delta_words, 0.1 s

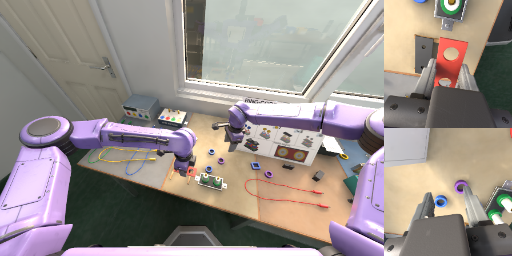R 189 532 380, 1 100 0, 14 0 -99, 51. L -30 545 256, 0 100 0, -27 0 -96, 39. Base. Head 0 47. Camera 1394, 0 73 68, 100 0 0

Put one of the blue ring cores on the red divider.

R left 57 down 27 away 18 tipaway 0 L right 63 up 15 near 11 tipaway 0 close 5 B500500500 E501500
